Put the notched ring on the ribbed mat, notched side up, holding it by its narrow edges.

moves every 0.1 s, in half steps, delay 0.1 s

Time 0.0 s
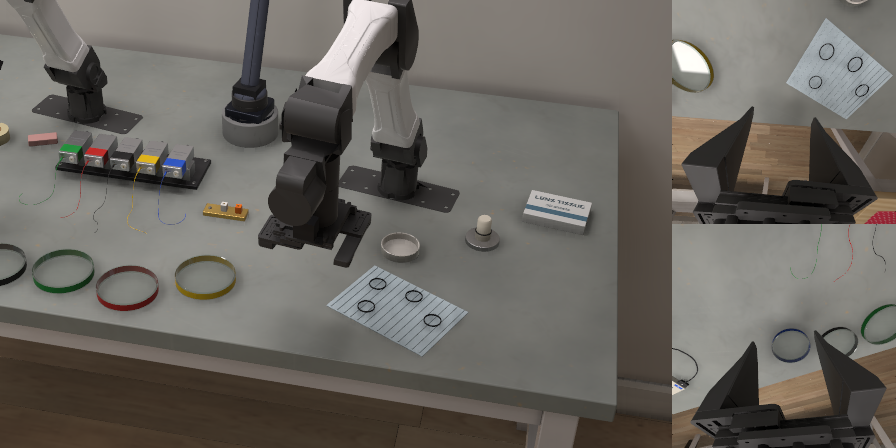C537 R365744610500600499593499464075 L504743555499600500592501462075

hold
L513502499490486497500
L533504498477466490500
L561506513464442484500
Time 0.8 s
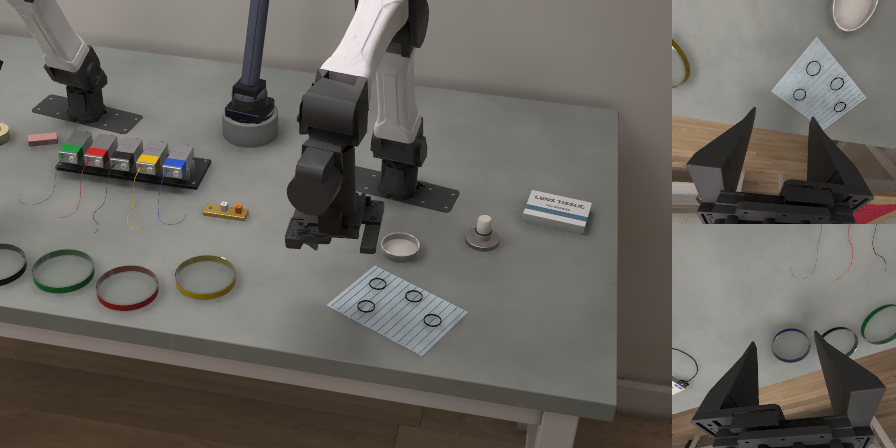C537 R365744610500600499593499464075 L513745561508599491598491485070

L616496582446396472496
L619500589448398471500
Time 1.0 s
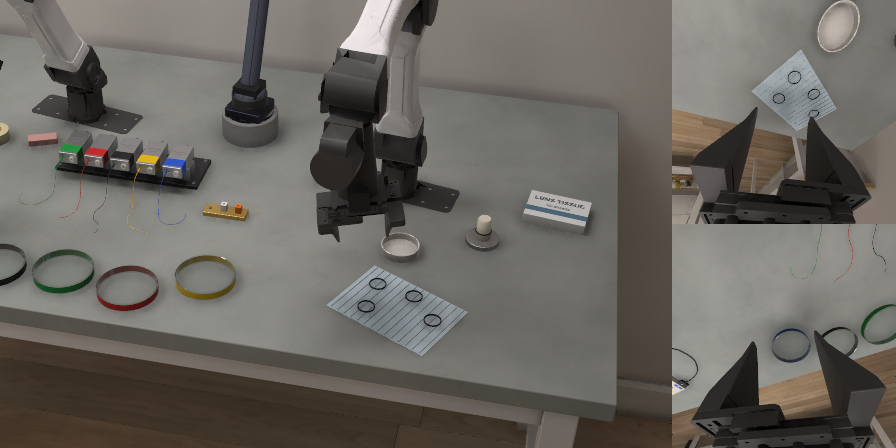C537 R365744610500600499593499464075 L520744567515597483599485506066

L621502596452398470497
L623506600452398470500
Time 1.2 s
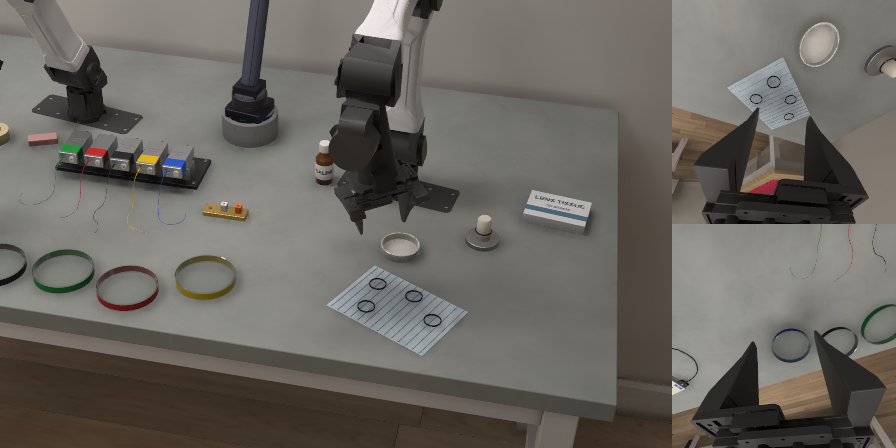C537 R365744610500600499593499464075 L529744576527593477593481532059

L624508598452400470500
L622512586448400471500
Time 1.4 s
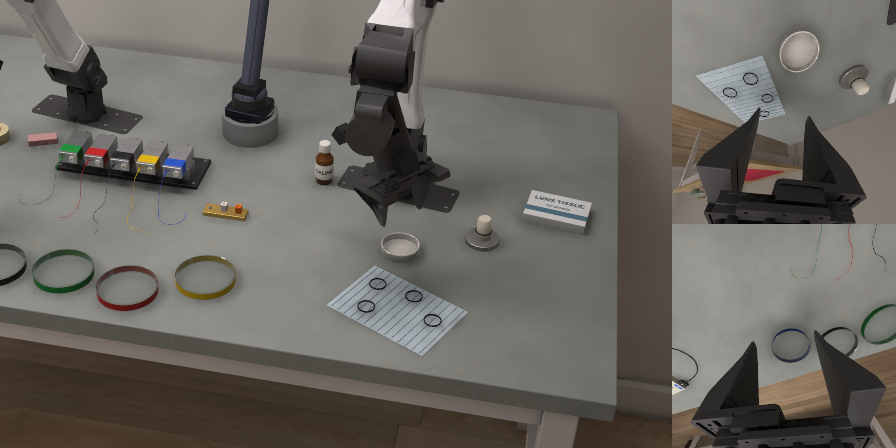C537 R365744610500600499593499464075 L535744581535590475586480547059

L620516571442402473497
L618524555440406474500
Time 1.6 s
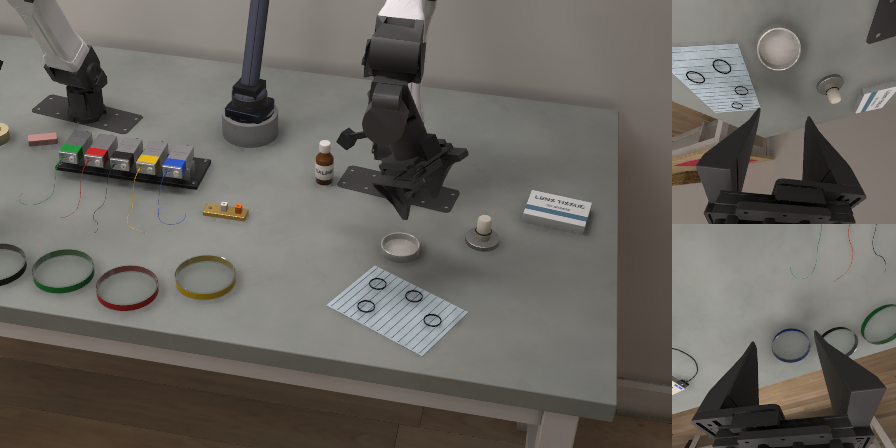C537 R365744610500600499593499464075 L542745587545585474573482566059

L614534544440410474500
L599540528448422477500
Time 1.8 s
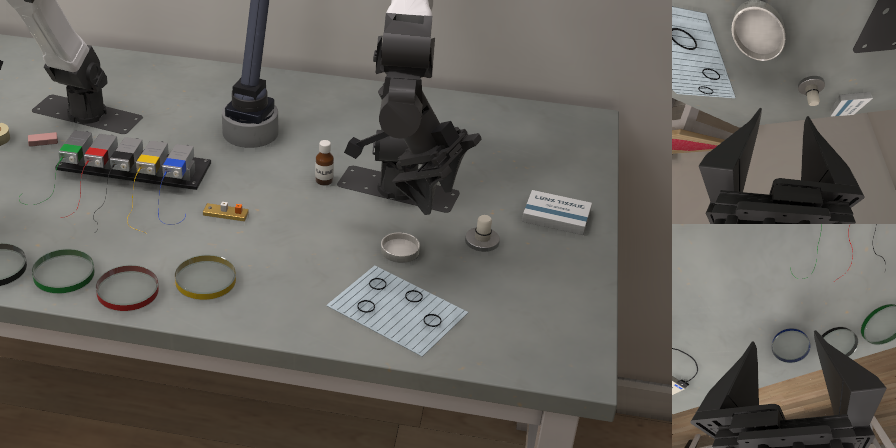C537 R365744610500600499593499464075 L550746593555580476557486581056

L579542514459438482500
L555538504471456486500
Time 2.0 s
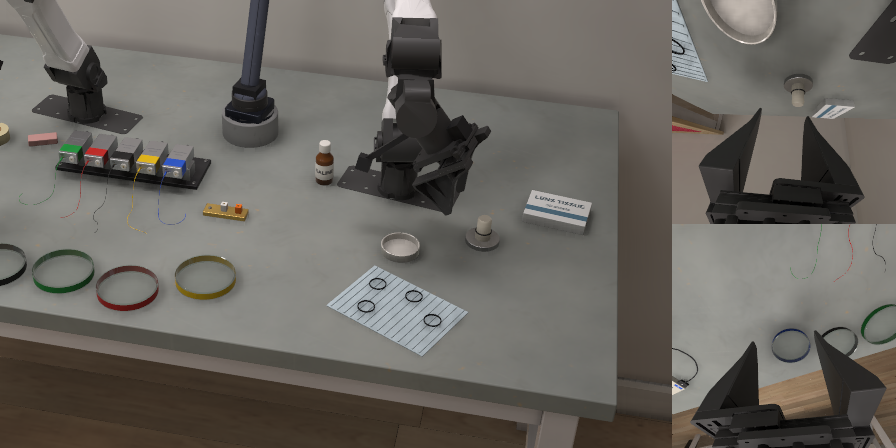C537 R365744610500600499593499464075 L558750598564574479536495593056

L534528500479470491500
L520518496
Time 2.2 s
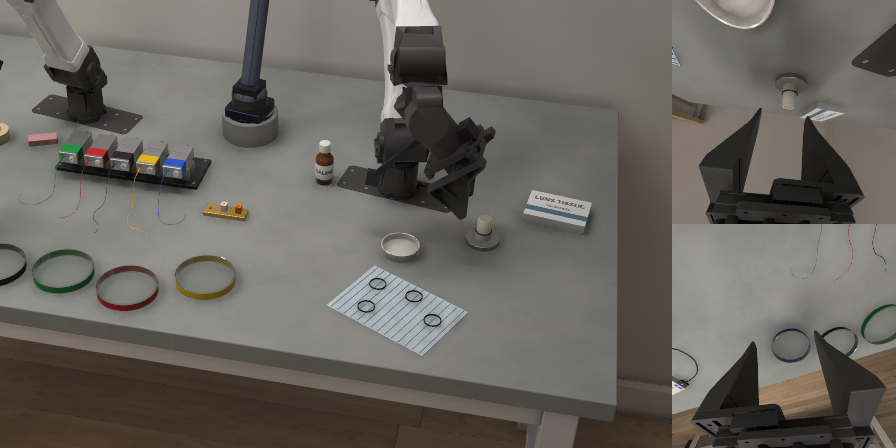C537 R365744610500600499593499464075 L561752599567572482528498596056

L512512497490490495500
hold
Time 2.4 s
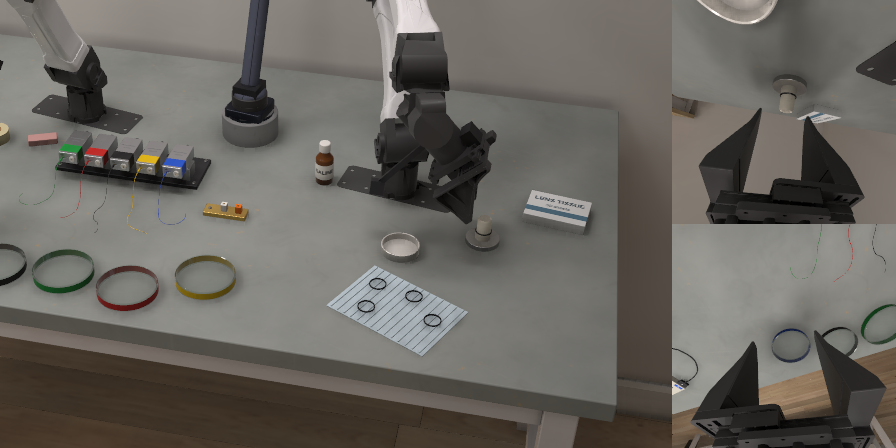C537 R365744610500600499593499464075 L563754599569570483523500597056

hold
hold
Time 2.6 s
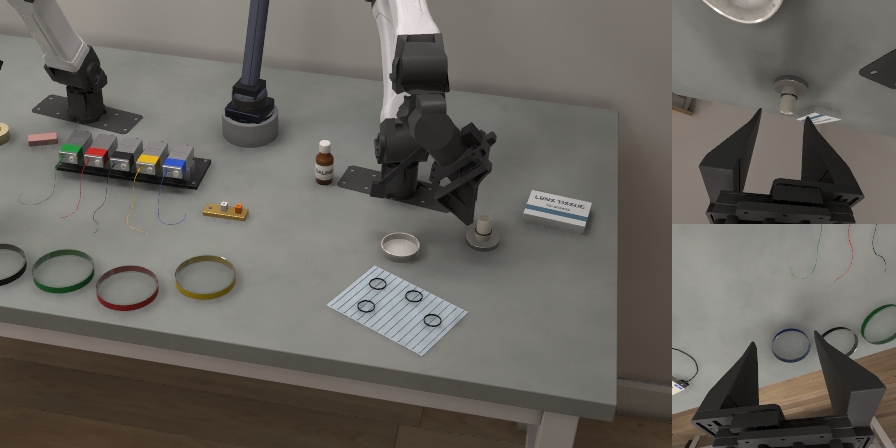C537 R365744610500600499593499464075 L563754599569570483522502597056

hold
L506504500499496496503
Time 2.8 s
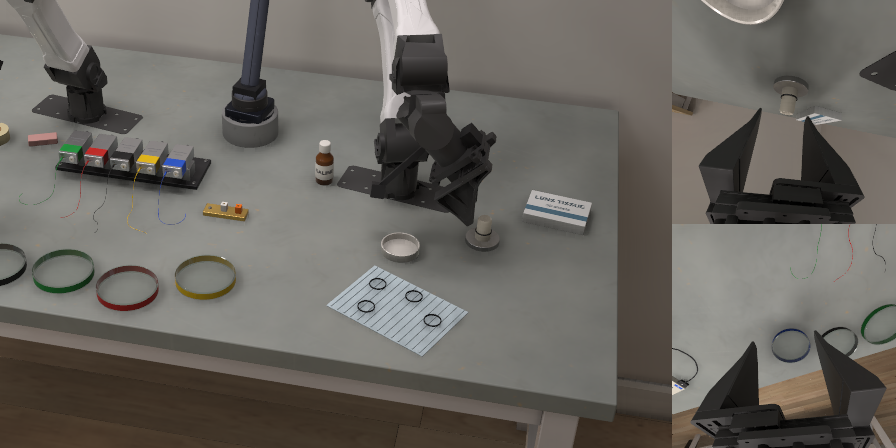C537 R365744610500600499593499464075 L563755599569570483522502597056

L511512496499500498500
L516520492502502499500
